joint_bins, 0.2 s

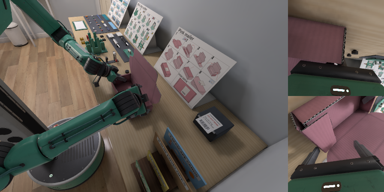R joints 3 25 -8 101 56 -59 11, 580 -231 93, 52 56 -64, -10 79 60, 109. L joints 22 13 -68 94 -23 -78 79, 536 8 31, 75 10 -66, -13 99 1, 9. Torso joints 826. Base. Camera 421 -621 569, 26 63 -74, 94 -32 5

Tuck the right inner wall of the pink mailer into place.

124 124 143 114 168 134 108 178 128 128 128 128 128 128 128 0 128 128 128 128
